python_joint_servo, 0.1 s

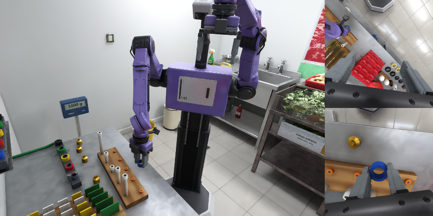R joints 138 0 11 107 -4 -38 49, 479 -177 90, 0 0 -100, 34 94 0, 34. L joints 159 -5 30 45 56 -151 90, 459 73 581, 0 0 -100, 0 100 0, 94. Torso joints 813. Base. Camera 1106 77 704, -87 -23 -44, -28 96 4
right.servo_j([2.416, -0.003, 0.192, 1.870, -0.064, -0.656, 0.864])
right.gripper.move(0.034)
left.servo_j([2.778, -0.094, 0.517, 0.790, 0.983, -2.633, 1.563])
left.gripper.move(0.094)
torso.move(0.813)
base.move(0.000, 0.000, 0.000)

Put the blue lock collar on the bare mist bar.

right.servo_j([2.448, 0.143, 0.091, 1.887, -0.134, -0.685, 0.768])
right.gripper.move(0.031)
left.servo_j([2.776, -0.095, 0.518, 0.783, 0.992, -2.645, 1.573])
torso.move(0.812)
